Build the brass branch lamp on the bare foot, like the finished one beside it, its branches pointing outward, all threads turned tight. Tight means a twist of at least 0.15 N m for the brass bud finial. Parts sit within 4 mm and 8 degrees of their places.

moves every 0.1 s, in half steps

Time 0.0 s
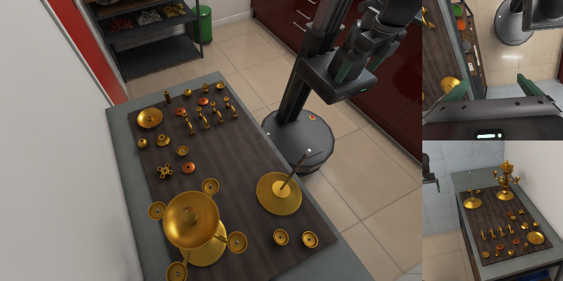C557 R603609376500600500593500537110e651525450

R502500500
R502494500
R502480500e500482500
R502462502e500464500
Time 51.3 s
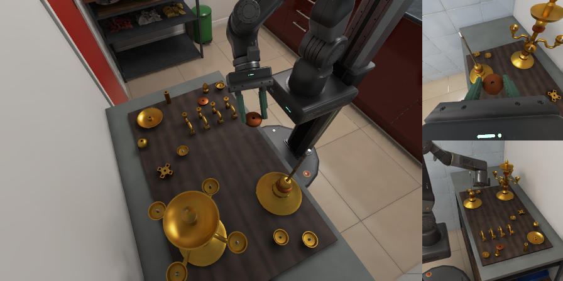C557 R527611336516567428402500479047e579510412

R584444424498476500500
R581444427498478500500
R574450434500480500500
R557460448500486498500
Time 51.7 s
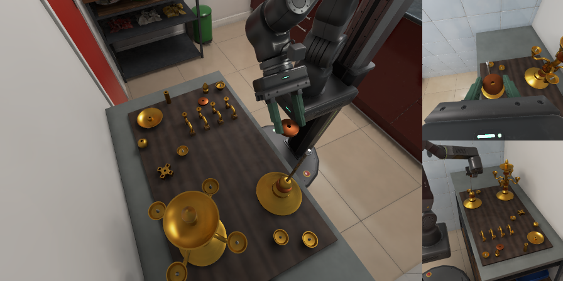C557 R544600320527567431407500463047e587509414

R534474466498490498500
R516486486
hold
R500498502
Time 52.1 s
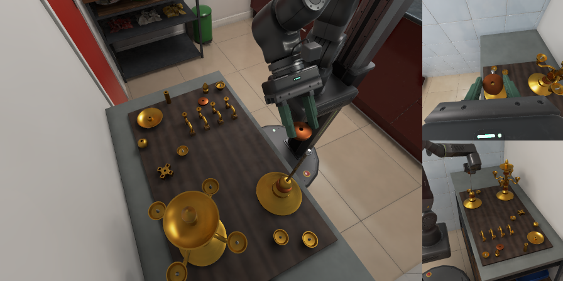C557 R547597317530567432408500461047e588509413

hold
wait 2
R498500502
R498500504
hold
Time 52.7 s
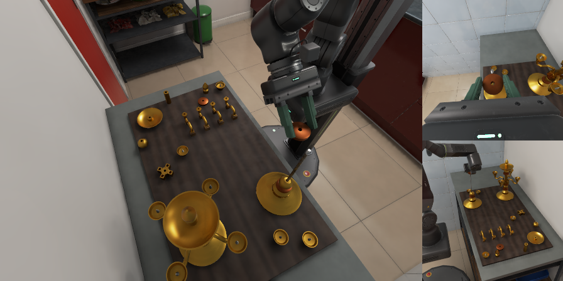C557 R547598317530567432408500461047e587509413

hold
R500498502
hold
R503498494
R511498477
R516500464
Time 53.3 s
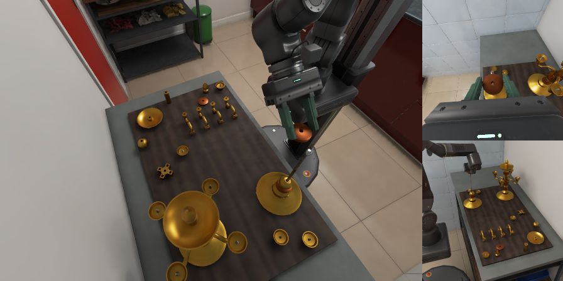C557 R548597315530567432408500461047e587509412

R521502460
R518504466
R511512479
R503518490
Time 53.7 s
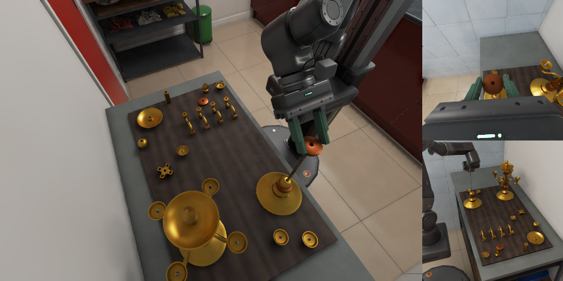C557 R551599307530567432408500461047e586510408

R500520498
R500520502
R500516504
R500512504
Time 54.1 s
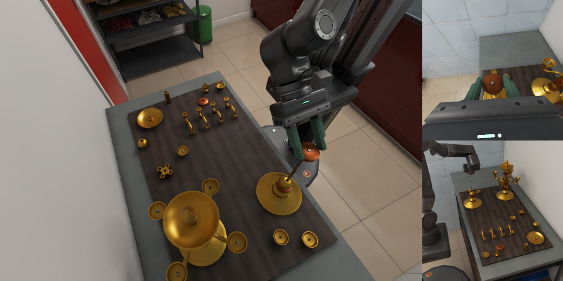C557 R551604307530567432408500461047e584511406

hold
hold
R502502502
R504500502
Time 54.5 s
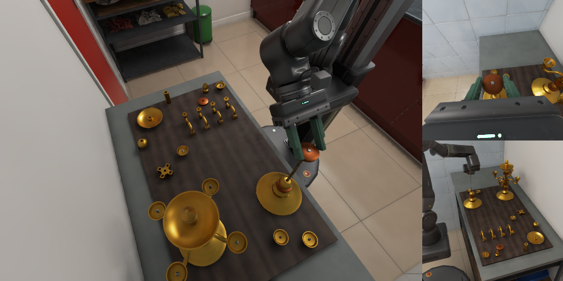C557 R551604307529566431408500461047e584511406

hold
hold
R500500502
hold
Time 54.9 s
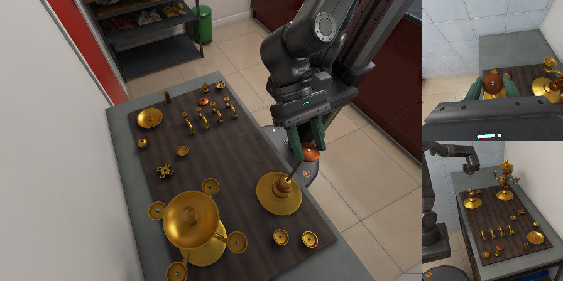C557 R551605307530567432408500461047e584511406

R500500502
hold
R500498502
hold
R500502502
R500524502
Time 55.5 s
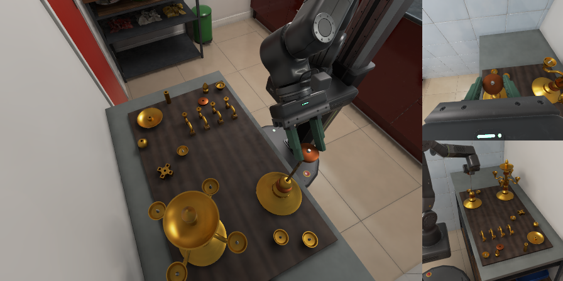C557 R551605307530567432408500461047e584511405

R500552502
R500578502
R500594502
R500600502
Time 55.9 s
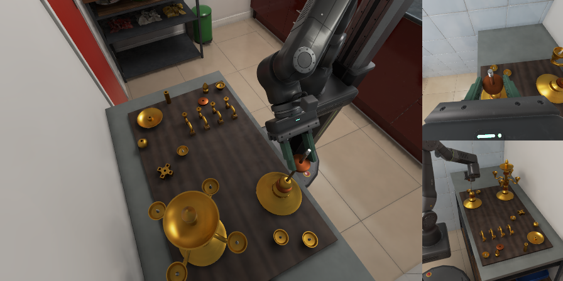C557 R551621307530566431408500461047e577514396

R500598502
R500588504
R500574504
R500552504
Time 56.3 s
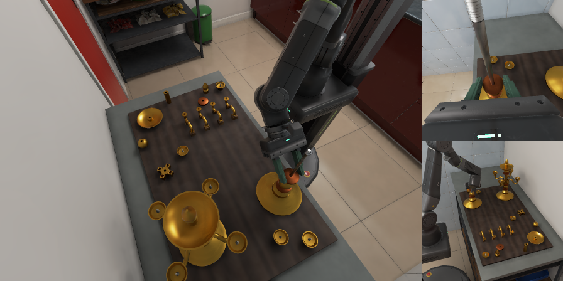C557 R551641307530566431408500461047e566521383

R500532502500500502517
R500514504
R500502504
hold
